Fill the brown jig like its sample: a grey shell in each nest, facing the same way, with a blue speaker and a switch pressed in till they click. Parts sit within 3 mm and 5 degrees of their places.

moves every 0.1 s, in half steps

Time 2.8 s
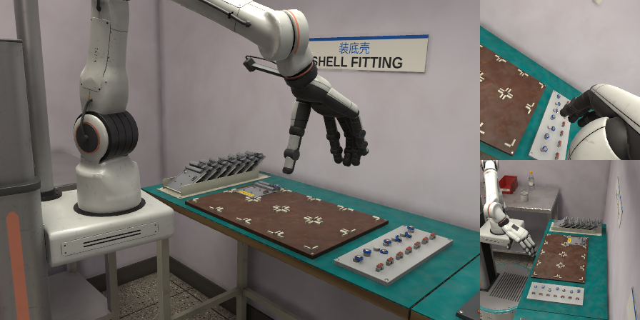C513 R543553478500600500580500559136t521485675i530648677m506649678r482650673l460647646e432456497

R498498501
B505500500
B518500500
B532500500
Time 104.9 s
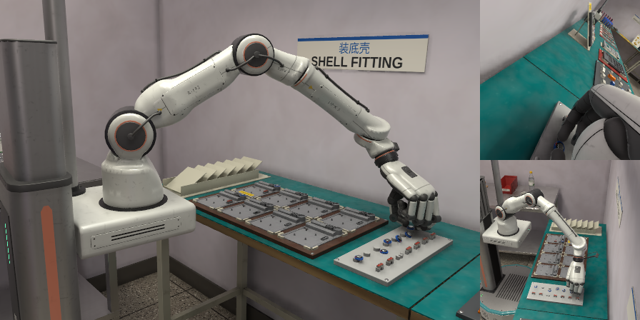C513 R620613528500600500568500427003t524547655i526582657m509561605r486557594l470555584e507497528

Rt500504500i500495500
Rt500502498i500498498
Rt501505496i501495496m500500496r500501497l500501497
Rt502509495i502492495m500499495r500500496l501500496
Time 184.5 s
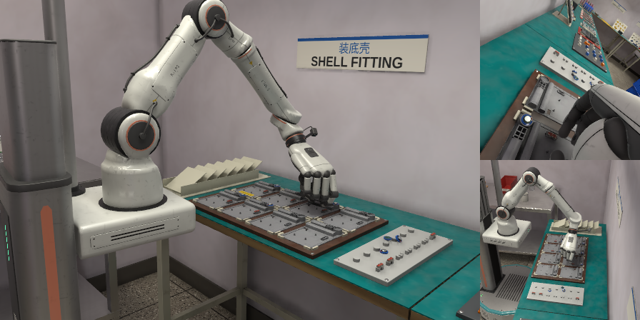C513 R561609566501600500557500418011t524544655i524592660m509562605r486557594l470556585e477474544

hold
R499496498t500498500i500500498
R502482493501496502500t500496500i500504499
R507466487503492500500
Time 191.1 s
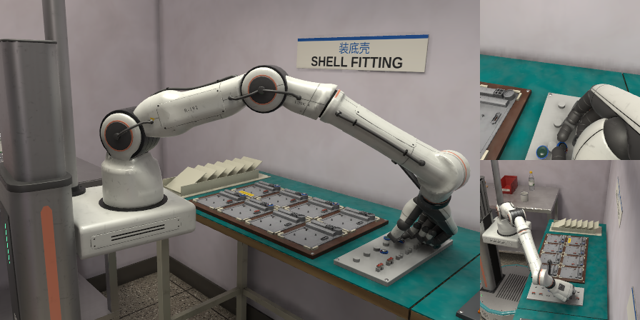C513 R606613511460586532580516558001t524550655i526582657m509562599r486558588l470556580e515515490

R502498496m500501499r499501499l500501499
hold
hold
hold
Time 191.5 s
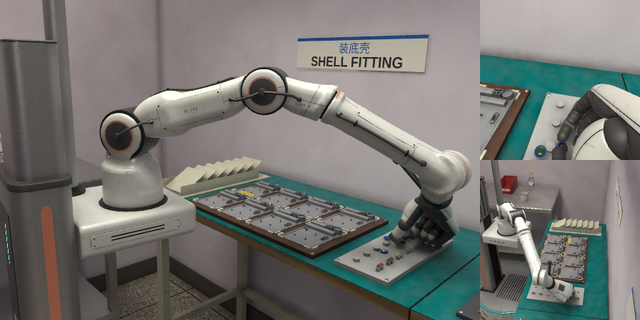C513 R606613510460586532580516558001t524550655i526582657m509562598r486559587l469557579e515516490

Rt500502499i500498499
R497496500t501500500i500499500
Rt500499500i500501500
R497494500t500498500i500502500
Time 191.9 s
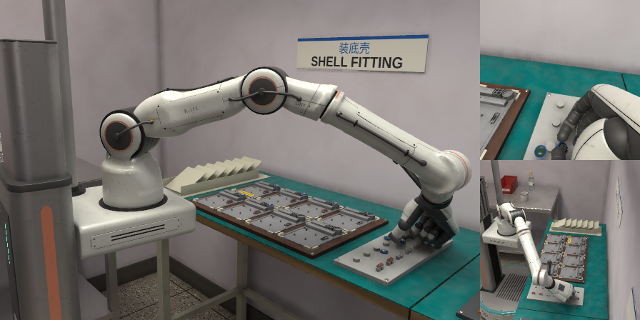C513 R606613510460586532580516558002t525549655i526582657m509562598r486559587l469557579e515516489

R502490499499500498500t500497500i500503500
R505486496496498495500t500495500i499506500m500500502r500499502l500499502
R502486496491496489500t500492500i499509500m500500503r500500503l501499503
R499490498488494482500m500499505r500498504l501499504
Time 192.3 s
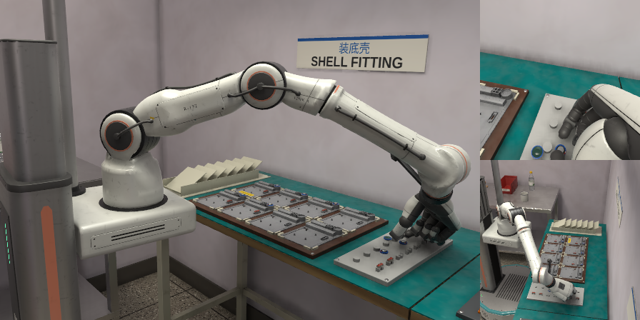C513 R607612509463588529579514559010t524544655i525589657m509562600r486558589l469556581e514513490

R497492500484492474500m500499505r500500503
R497494500481492474500r500500503l500500502
R496494501480490472500m499500502r500500503
R496496501482490471500l501500501
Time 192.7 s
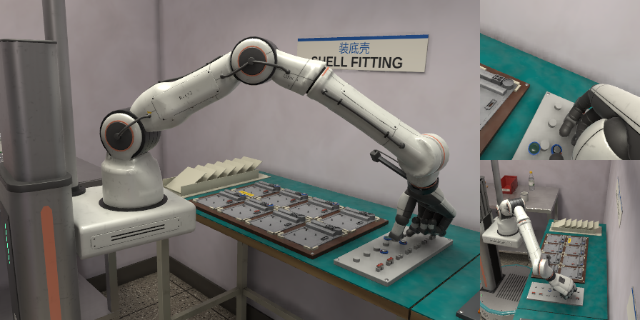C513 R608611508479597515578507563016t524540655i525593657m509561605r486558593l469556584e509500493

R494496499482490471500
R494498499481490474500
R496498501485494481500
R496498501491496489500
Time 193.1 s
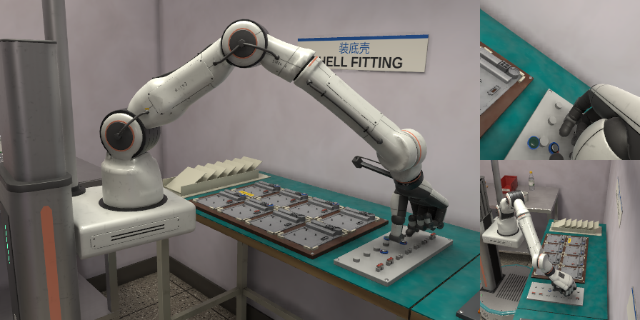C513 R609611507497600502574501567016t524540655i525593657m508561605r486557594l470556584e504491497

R497498500495498494500
hold
R497496500
hold
Rt500503500i500497500
R498502501t500505500i500495500
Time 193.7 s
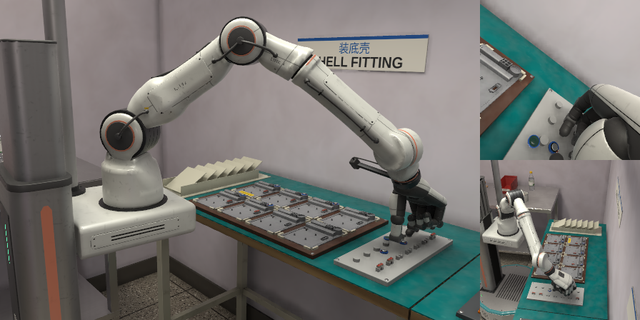C513 R608611507500600500574501568015t524540655i525593657m508561605r486557594l470556584e503490497

R497504503502500499500i500495500
R497508505t500503500i500495500
R495508504t500502500
R495508504t500502500m500501501
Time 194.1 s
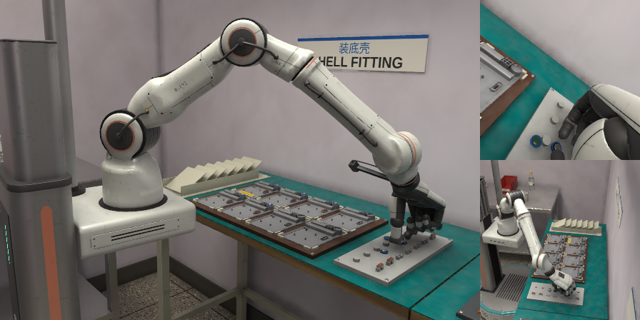C513 R608613508500600500574500568008t524545655i525588657m508561605r486557594l470556584e503491497

R497504503t500499499i500498499
R497502503t500502498i501495497m500501498r500500498l500500498
R497502503t500500499i500498499m500500501r500500499l500499500
Rt501504499i501496498m500500499r500500498l500500499
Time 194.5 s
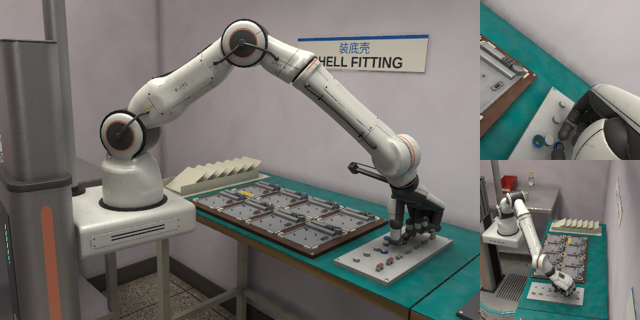C513 R608615508500600500574500568005t524547653i525585655m509562603r486557593l470556583e504491497

R497498500t500500501i500502501m500500502r500500501l500500501
Rt500500501
hold
Rt500502501i500498501
